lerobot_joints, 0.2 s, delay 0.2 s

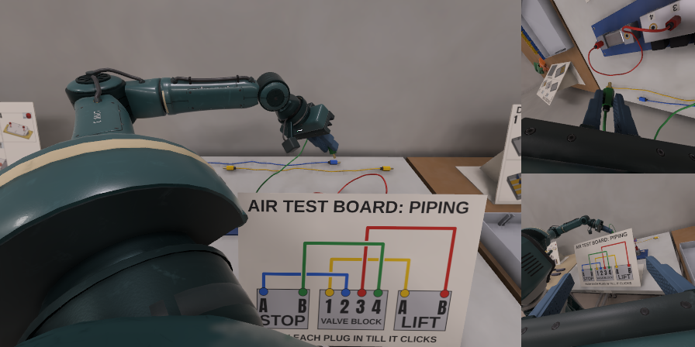R joints -1 50 31 111 -45 86 -44, 352 -298 335, 20 98 -10, 96 -21 -16, 110. L joints 62 89 -63 114 89 -43 47, 491 373 227, 65 -30 -70, -18 83 -53, 17. Torso joints 506. Base. Head 55 40. Camera 77 70 543, 43 63 -64, 82 -57 0
{"right_j1.pos": -1.3, "right_j2.pos": 50.2, "right_j3.pos": 31.4, "right_j4.pos": 111.1, "right_j5.pos": -44.6, "right_j6.pos": 86.3, "right_j7.pos": -43.9, "right_grip.pos": 100, "left_j1.pos": 62.0, "left_j2.pos": 89.4, "left_j3.pos": -63.4, "left_j4.pos": 113.5, "left_j5.pos": 89.5, "left_j6.pos": -43.0, "left_j7.pos": 46.7, "left_grip.pos": 16, "t1.pos": 505.7, "forward.pos": 0.0, "left.pos": 0.0, "turn_left.pos": 0.0, "pan.pos": 55.5, "tilt.pos": 39.9}

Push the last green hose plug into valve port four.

{"right_j1.pos": -1.3, "right_j2.pos": 50.3, "right_j3.pos": 31.4, "right_j4.pos": 111.2, "right_j5.pos": -44.6, "right_j6.pos": 86.3, "right_j7.pos": -43.8, "right_grip.pos": 100, "left_j1.pos": 61.2, "left_j2.pos": 88.6, "left_j3.pos": -62.7, "left_j4.pos": 119.0, "left_j5.pos": 86.9, "left_j6.pos": -49.2, "left_j7.pos": 22.7, "left_grip.pos": 0, "t1.pos": 505.6, "forward.pos": 0.1, "left.pos": 0.0, "turn_left.pos": 0.0, "pan.pos": 55.4, "tilt.pos": 39.9}
